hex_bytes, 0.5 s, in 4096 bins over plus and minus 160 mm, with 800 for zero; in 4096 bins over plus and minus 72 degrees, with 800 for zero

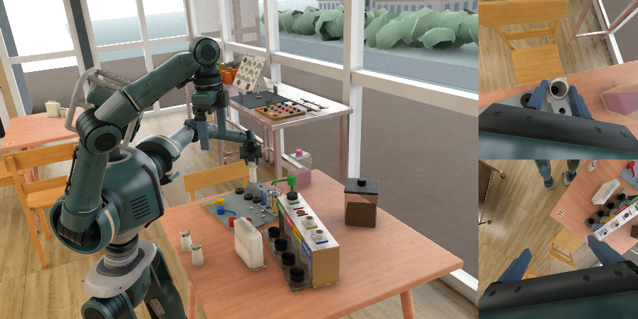R -91 337 976, 0 100 0, 30 0 95, 110. L -4 832 1949, 2 83 55, 100 0 -3, 42. Base. Camera 1804, -3 38 92, 100 8 0

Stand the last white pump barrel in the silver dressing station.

8008008008008008000007FC7FF80A80E7F6809B61800800800
